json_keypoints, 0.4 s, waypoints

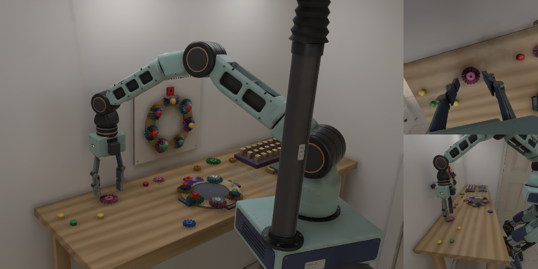R 499 418 826, 0 0 -100, 36 -93 0, 66. Base. Camera -780 593 1490, 88 -33 -35, -33 -94 5
{"arm": {"points": [499.3, 418.5, 945.9, 483.3, 458.7, 825.9, 514.3, 378.3, 825.8]}, "base": [0.0, 0.0, 0.000]}

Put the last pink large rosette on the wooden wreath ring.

{"arm": {"points": [499.5, 418.2, 925.0, 483.4, 458.3, 805.1, 514.6, 377.9, 804.9]}}
